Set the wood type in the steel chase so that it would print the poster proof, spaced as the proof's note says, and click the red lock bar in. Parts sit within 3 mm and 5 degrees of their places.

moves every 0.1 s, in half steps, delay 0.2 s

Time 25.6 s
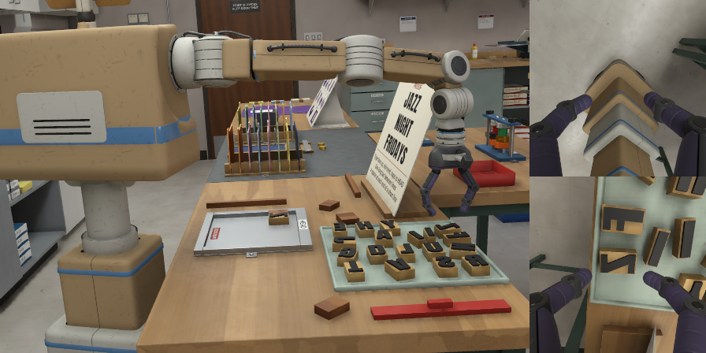C514 R598600547499600500400499490055t500464646i500536646e547516539 L350588642499600500585500552056t500537646i500464647e303494636

hold
hold
R494496502
hold
hold
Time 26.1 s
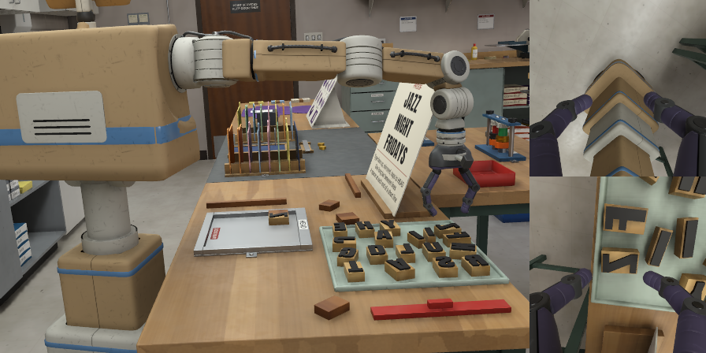C514 R598600547500600499400500490055t500464646i500536646e547516539 L350588642499600500585500552056t500537646i500464647e303494636

hold
R494516499502500499500t500503500i500496500
R496536501502502499500t500507499i500490499
R494540499t500501500i500499500
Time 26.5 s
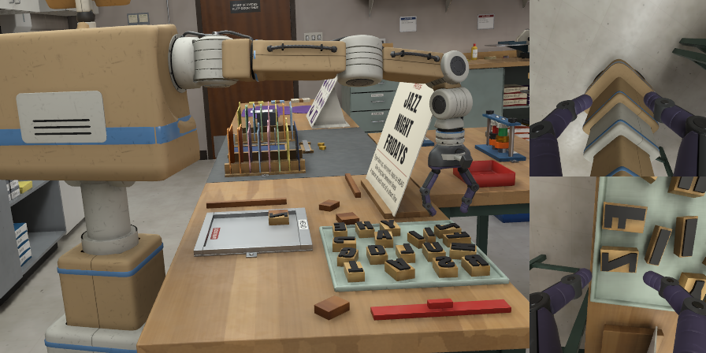C514 R598601547500600499400500490055t500464646i500536646e547516537 L350588642499600500585500552056t500537646i500464647e303494636

R496534501i500502500
R497520499
R499506498
Rt500499500
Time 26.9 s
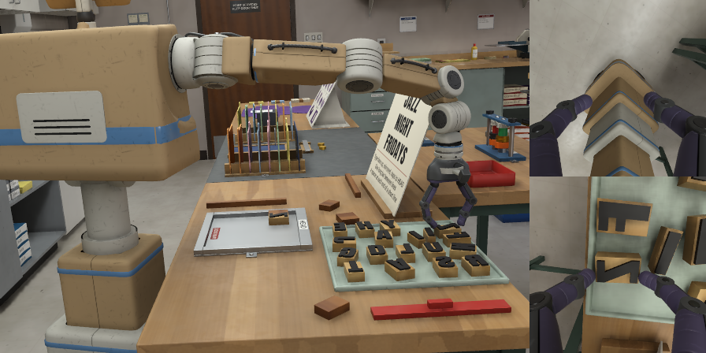C514 R597609548500600500400500491050t500466646i500533646e547519538 L351588642499600500585500552056t500537646i500464647e303494636

hold
hold
hold
Rt500505500i500495500
hold
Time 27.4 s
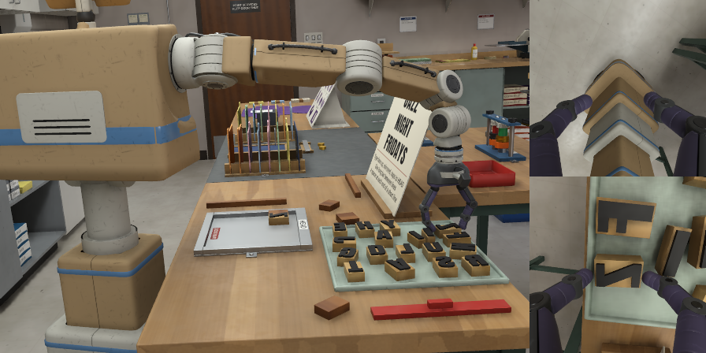C514 R597610547500600500400500491053t500465646i500534646e547520538 L350588642499600500585500552056t500537646i500464647e303494636

hold
Rt500501500
Rt500505499i500491498
Rt500510498i500485497
R497492499t500511497i500483496
R497472499t500512497i500483496
